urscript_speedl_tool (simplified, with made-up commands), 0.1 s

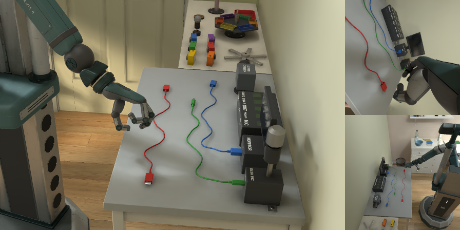R -77 679 990, 16 87 -46, 99 -14 8, 12, tips 17 28 106, 17 66 108, 6 43 74. Base. Camera 796, 2 53 85, 100 -3 0

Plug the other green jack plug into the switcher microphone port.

speedl(in_tool([0.000, 0.000, 0.000, 0.00, 0.00, 0.00]), a=5)
rq_move(224)
set_thumb([0.000, 0.000, 0.000])
set_index([0.000, 0.000, 0.000])
set_middle([0.000, 0.000, 0.000])
set_base([-0.271, 0.005, -0.39])
